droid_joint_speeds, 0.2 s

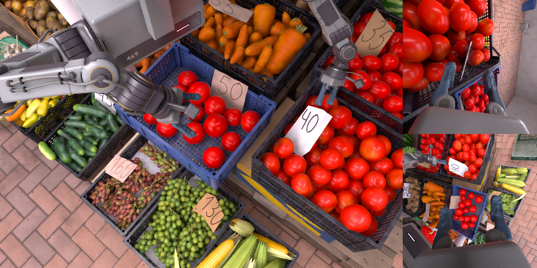R joints 143 42 66 124 42 -27 145, 341 -64 934, 20 53 -83, 72 -65 -24, 72. L joints 65 62 46 55 -17 -45 123, 378 423 551, 37 -56 -74, -17 -83 54, 50. Torso joints 549. Base. Camera 698 -223 1671, -38 18 -91, 56 83 -6

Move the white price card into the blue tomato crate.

[0.00, 0.00, 0.00, 0.00, 0.00, 0.00, 0.00, 0.00, -0.30, -0.24, 0.22, -0.29, -0.07, 0.00, 0.09, 0.31, 0.000, 0.000, 0.000, 0.00]
